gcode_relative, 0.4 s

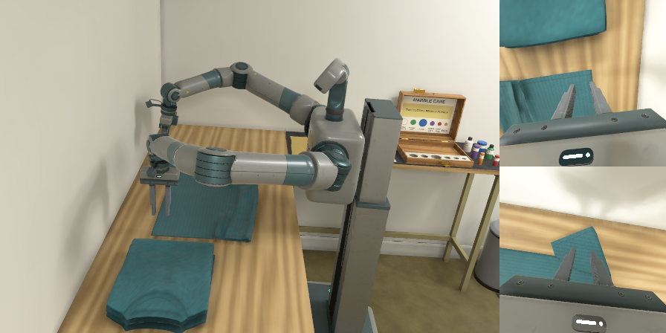R 743 -266 116, 14 1 -99, 6 -100 0, 36. L 642 211 86, 0 1 -100, 100 6 0, 36. Base. Camera 294 1627 977, 3 -90 -44, -100 -6 6

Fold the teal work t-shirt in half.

T1 G91 G1 X15.7 Y-2.2 Z-15.1 A0.1 B0.5 C0.0 S36.2
T2 G91 G1 X0.6 Y2.0 Z-12.1 A-0.5 B0.1 C0.0 S33.2
